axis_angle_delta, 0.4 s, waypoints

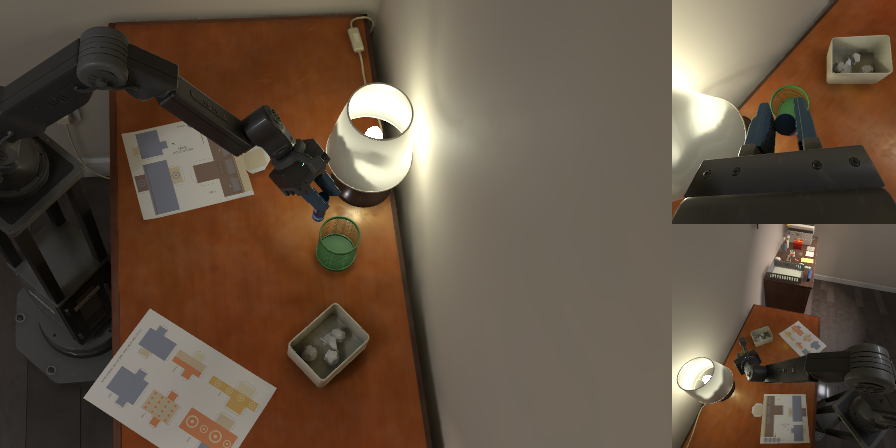R 487 324 957, 79 5 -60, 6 -100 0, 25. Camera 848 -319 2462, -19 37 -91, 78 62 9

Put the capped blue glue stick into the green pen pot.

position: 1.5 0.0 -0.1; rotation: -0.91 -0.39 0.17 0.1; gripper: 0.0
